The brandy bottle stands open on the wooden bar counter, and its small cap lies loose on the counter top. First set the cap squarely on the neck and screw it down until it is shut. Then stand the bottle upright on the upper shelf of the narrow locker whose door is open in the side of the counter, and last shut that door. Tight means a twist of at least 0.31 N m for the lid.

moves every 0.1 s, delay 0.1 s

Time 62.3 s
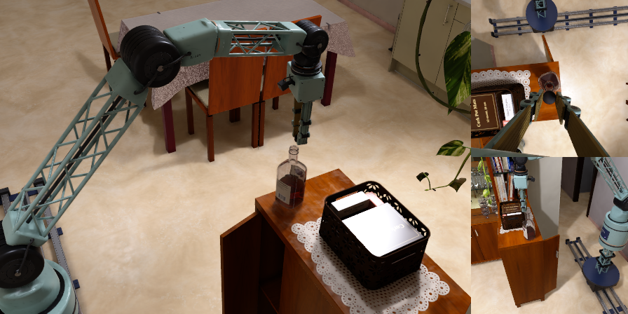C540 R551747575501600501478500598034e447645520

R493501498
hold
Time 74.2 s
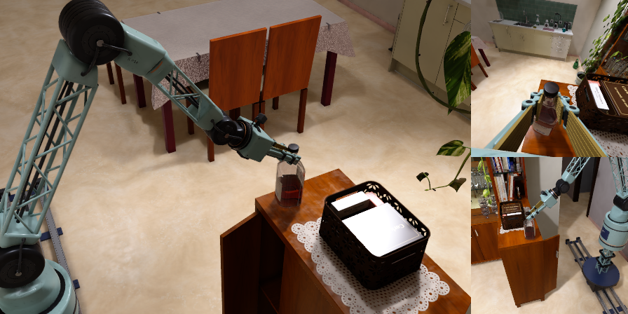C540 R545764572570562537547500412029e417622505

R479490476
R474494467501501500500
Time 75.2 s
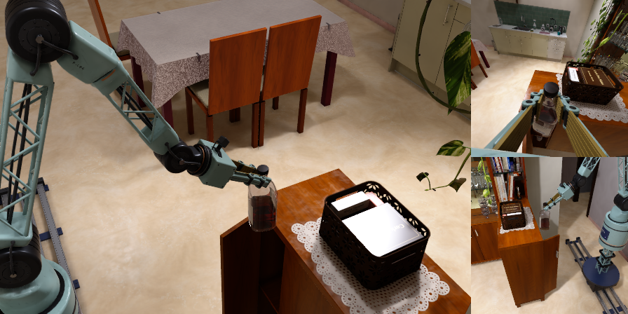C540 R517764537572558537546500411029e402612487

R495547491498494502500
R499551496498493501500
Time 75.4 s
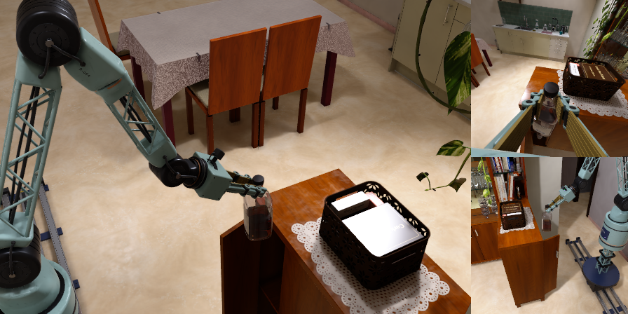C540 R515773534571558540549500413029e413617487

R500554499498493503500
R500552500498493504500
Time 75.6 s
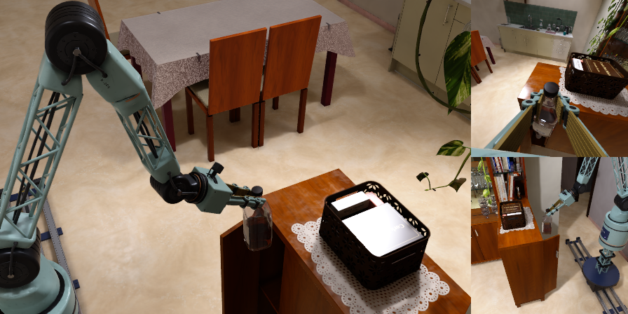C540 R515782534570557543553499415029e421620488

R500548499498493503500
R500550499498493501500
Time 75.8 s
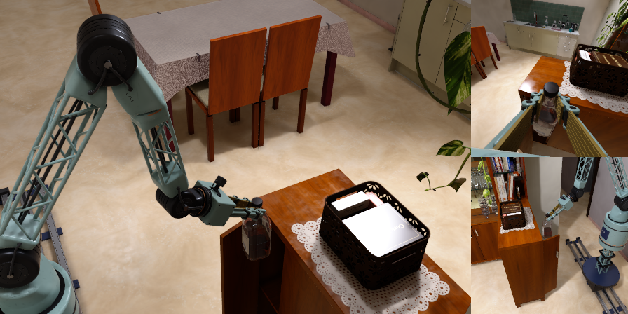C540 R515793534566559546557500418029e434628489

R499551499499493502500
R498550499499493502500
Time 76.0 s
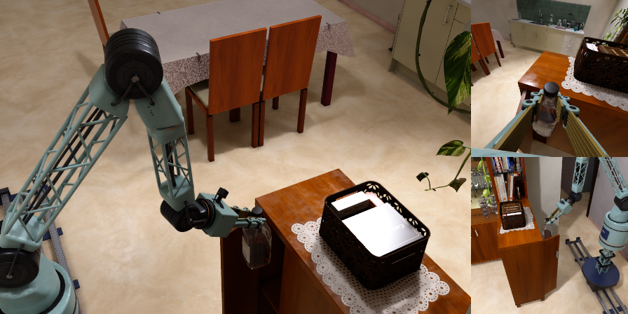C540 R515804534564559549561499421029e447637489

R499551498499494502500
R499551498499495501500
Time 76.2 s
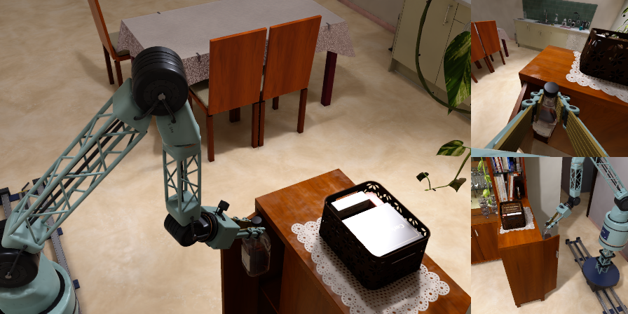C540 R515816534561559553565500424029e460648489

R499552499499497502500
R499553499
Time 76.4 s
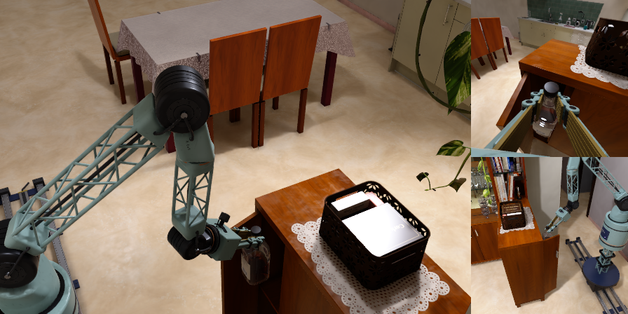C540 R515827533560559555568499427029e472660488

R499552499
R499552500
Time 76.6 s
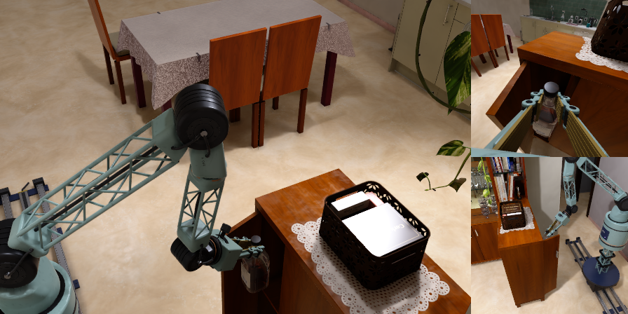C540 R515839533558560555569500428029e481672489

R499552500
R498550499
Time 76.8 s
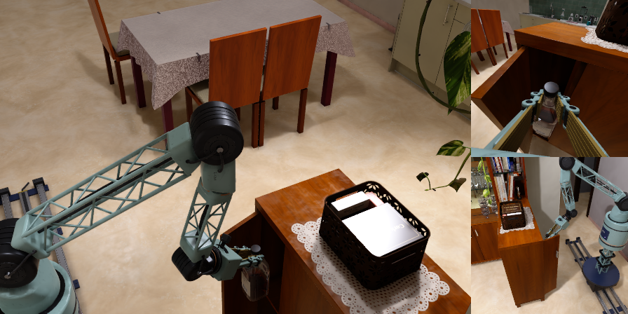C540 R515851534559559555569499427029e489685491

R499546499
R499541500
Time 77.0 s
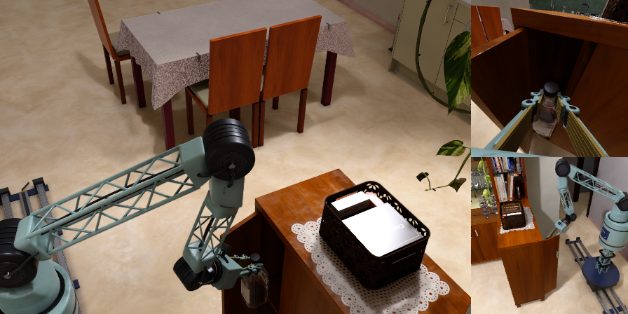C540 R515865533558560555569500427029e499704492

R503532503
R505524507
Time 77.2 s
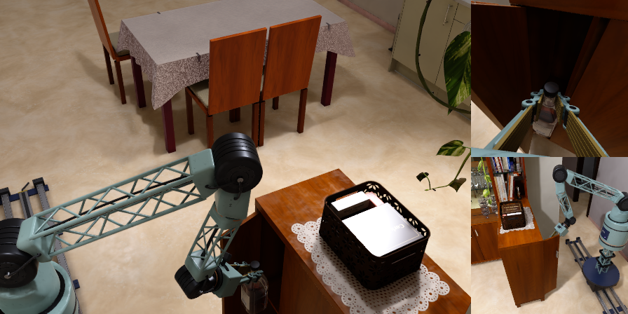C540 R515874534558560555569500427029e502712493

R507515508
R506508507499500500500
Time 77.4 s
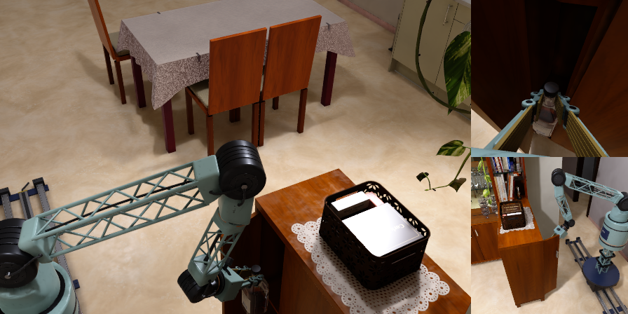C540 R517880536557561555569501428029e502716495

R504502505
hold
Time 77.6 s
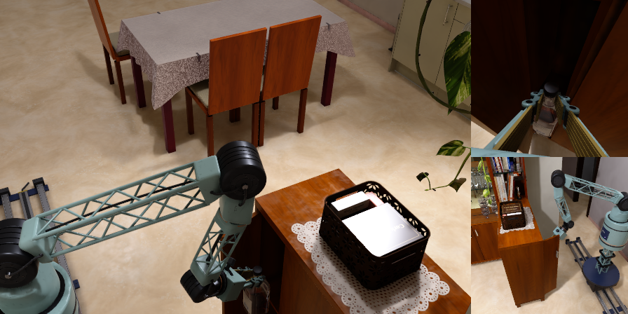C540 R519882537557561555569500428029e502716497

hold
hold
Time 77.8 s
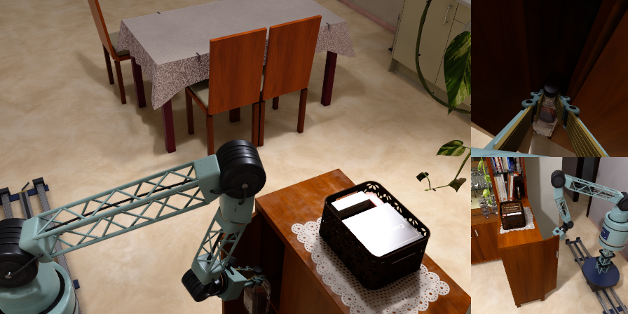C540 R519882537557561555569500428029e502716497

R507499508501500499500
R516501518
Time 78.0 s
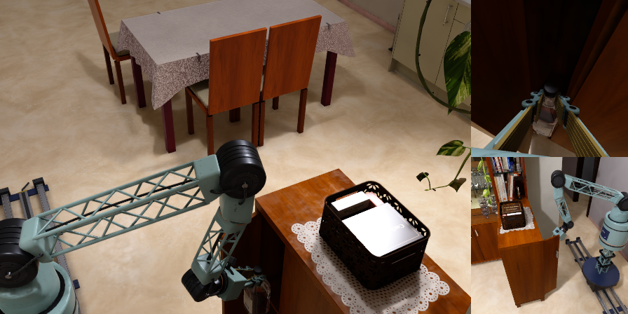C540 R519882538557561555569500428029e502716498

R523503527
R525503529
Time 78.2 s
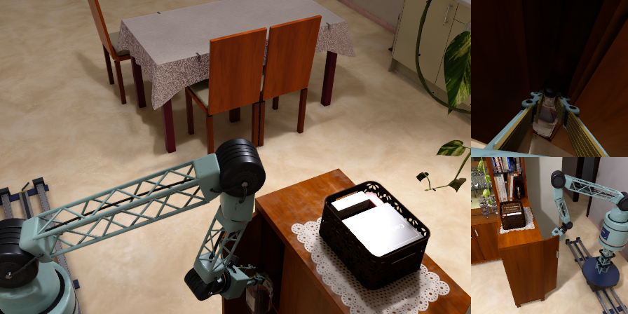C540 R522883541557561555569500428029e502717500

R526502529
R525501527
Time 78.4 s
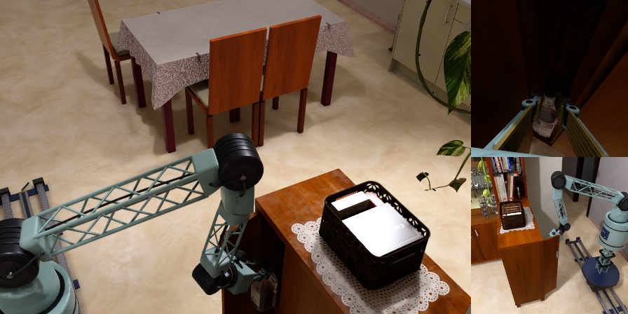C540 R528884548557561555569500428029e500716506

R524500524
R523499523
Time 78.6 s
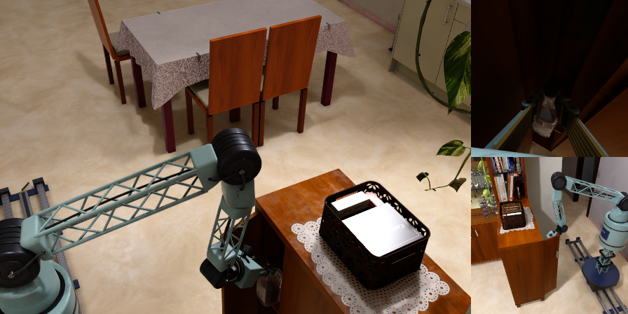C540 R534885554557561555569500428029e499716511

R522499522
R520499519
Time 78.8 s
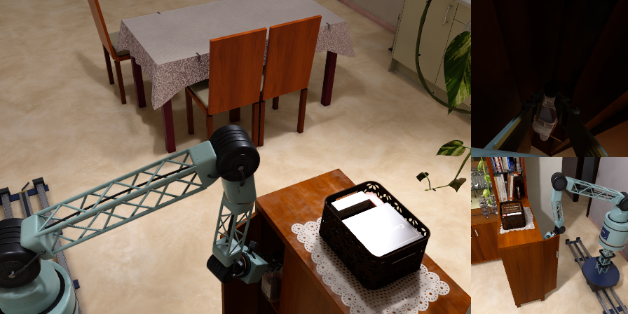C540 R539886559557561555569500428029e498716514

R515502514
R509505508
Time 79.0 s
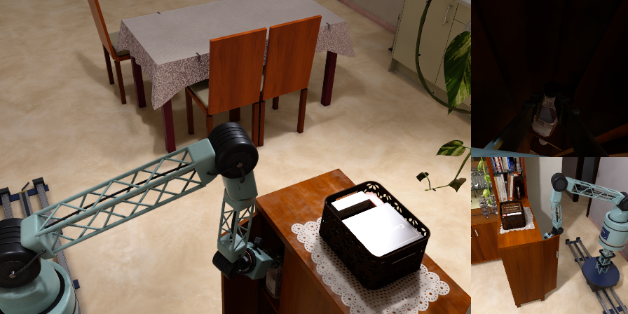C540 R543886563557561555569500428029e497716517

R503507502
R501508500
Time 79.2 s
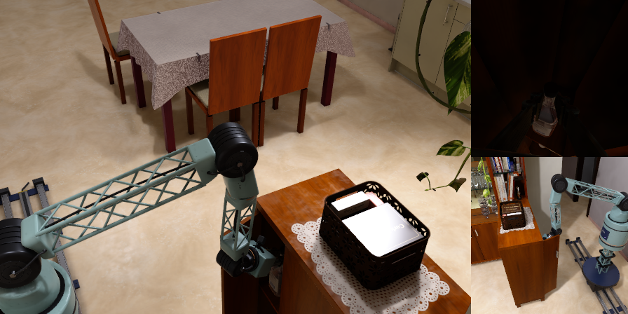C540 R546887565557561555569500428029e497718519

R499507499
R499505499
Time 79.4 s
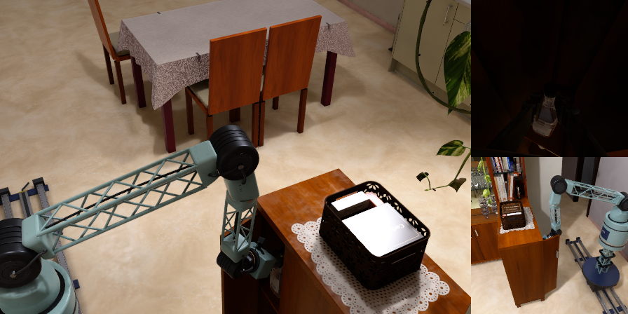C540 R546890566558560555569500428029e498721519

R499503499
hold
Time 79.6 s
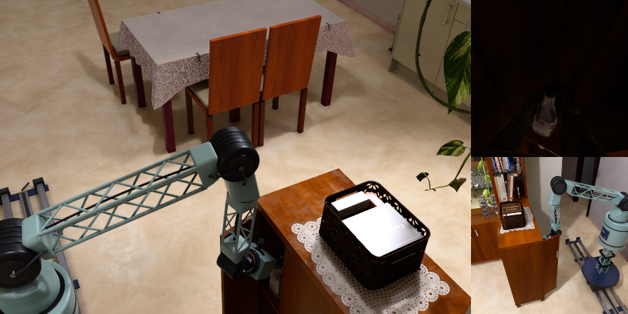C540 R546891566558560555569500428029e498721519

hold
hold
